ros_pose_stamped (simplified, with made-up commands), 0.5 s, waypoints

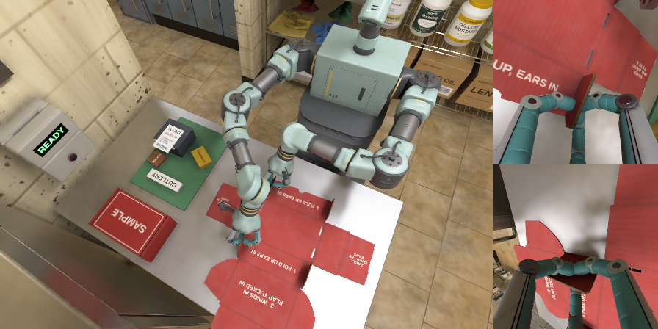R 731 -118 45, 47 1 -88, -77 49 -41, 1, tips 0 -9 131, 6 1 131, -9 5 133. L 496 -120 35, 40 -14 -91, 78 -46 42, 2, tips 0 12 129, 7 -5 132, -6 2 129. Base. Camera 892 56 985, -40 -27 -88, -46 88 -7
right_pose: {position: {x: 0.7314, y: -0.1183, z: 0.0448}, orientation: {x: -0.488, y: 0.838, z: -0.120, w: 0.213}}
right_gripper: {position: 0.0006}
right_thumb: {thumb_x: 0.0000, thumb_y: -0.0085, thumb_z: 0.1308}
right_index: {index_x: 0.0057, index_y: 0.0009, index_z: 0.1313}
right_middle: {middle_x: -0.0091, middle_y: 0.0053, middle_z: 0.1327}
left_pose: {position: {x: 0.4955, y: -0.1201, z: 0.0347}, orientation: {x: 0.843, y: 0.492, z: 0.142, w: 0.165}}
left_gripper: {position: 0.0019}
left_thumb: {thumb_x: 0.0000, thumb_y: 0.0118, thumb_z: 0.1293}
left_index: {index_x: 0.0074, index_y: -0.0045, index_z: 0.1324}
left_middle: {middle_x: -0.0060, middle_y: 0.0022, middle_z: 0.1295}
base: {forward: 0.0000, left: 0.0000, turn_left: 0.000}

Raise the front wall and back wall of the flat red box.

right_pose: {position: {x: 0.7303, y: -0.0946, z: 0.0451}, orientation: {x: -0.488, y: 0.838, z: -0.121, w: 0.213}}
right_gripper: {position: 0.0117}
right_thumb: {thumb_x: 0.0000, thumb_y: 0.0067, thumb_z: 0.1178}
right_index: {index_x: -0.0153, index_y: -0.0087, index_z: 0.1079}
right_middle: {middle_x: 0.0158, middle_y: -0.0092, middle_z: 0.1070}
left_pose: {position: {x: 0.5233, y: -0.0960, z: 0.0538}, orientation: {x: 0.841, y: 0.491, z: 0.148, w: 0.176}}
left_gripper: {position: 0.0081}
left_thumb: {thumb_x: 0.0000, thumb_y: -0.0008, thumb_z: 0.1191}
left_index: {index_x: -0.0151, index_y: 0.0118, index_z: 0.1064}
left_middle: {middle_x: 0.0149, middle_y: 0.0090, middle_z: 0.1101}
base: {forward: -0.0001, left: 0.0000, turn_left: 0.000}
